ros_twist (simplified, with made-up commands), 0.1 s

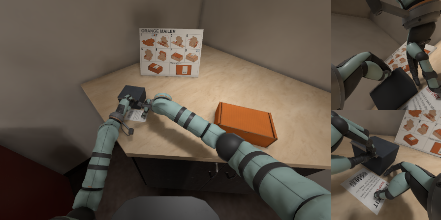R 561 119 15, -5 54 -84, 100 0 -6, 76, tips 13 8 105, 17 70 105, 3 123 91. L 573 167 78, 83 -24 -50, -48 14 -87, 0, tips 13 -39 103, 17 -43 103, 3 -44 102. Base. Head 0 45. Camera 107 1 533, 67 0 -75, 0 -100 0

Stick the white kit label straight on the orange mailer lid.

right_twist: {linear: {x: 0.000, y: 0.000, z: 0.000}, angular: {x: 0.00, y: 0.00, z: 0.00}}
right_gripper: {position: 0.076}
right_thumb: {thumb_x: 0.000, thumb_y: 0.000, thumb_z: 0.000}
right_index: {index_x: 0.000, index_y: 0.000, index_z: 0.000}
right_middle: {middle_x: 0.000, middle_y: 0.000, middle_z: 0.000}
left_twist: {linear: {x: -0.005, y: 0.004, z: 0.008}, angular: {x: 0.00, y: 0.00, z: 0.00}}
left_gripper: {position: 0.000}
left_thumb: {thumb_x: -0.001, thumb_y: 0.014, thumb_z: 0.014}
left_index: {index_x: -0.008, index_y: 0.028, index_z: -0.017}
left_middle: {middle_x: 0.000, middle_y: 0.000, middle_z: 0.000}
cmd_vel: {linear: {x: 0.000, y: 0.000}, angular: {z: 0.00}}
head: {pan: 0.00, tilt: 0.00}
